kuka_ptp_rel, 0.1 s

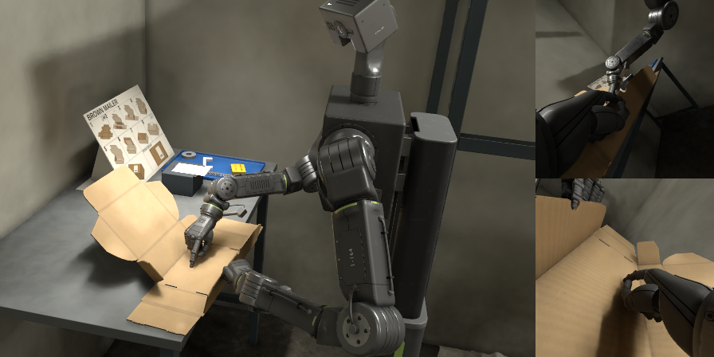R joints 15 31 -39 100 63 -54 -38, 429 -64 860, 1 17 -98, 38 91 16, 0, tips 28 65 79, 25 91 102, 4 34 54, -8 31 50, -19 32 45. L joints -25 41 -24 123 80 -25 -63, 293 75 890, 24 -47 -85, -43 74 -52, 0, tips 27 -66 79, 24 -92 102, 4 -33 54, -8 -31 50, -18 -32 46. Torso joints 830. Base. Camera 82 1271 1699, 12 -91 -39, -98 -16 7

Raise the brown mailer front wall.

R: PTP_REL {A1 0.00, A2 -0.02, A3 -0.01, A4 -0.05, A5 0.01, A6 0.02, A7 -0.04}
L: PTP_REL {A1 0.12, A2 0.31, A3 -0.38, A4 -0.25, A5 0.83, A6 0.40, A7 -0.78}
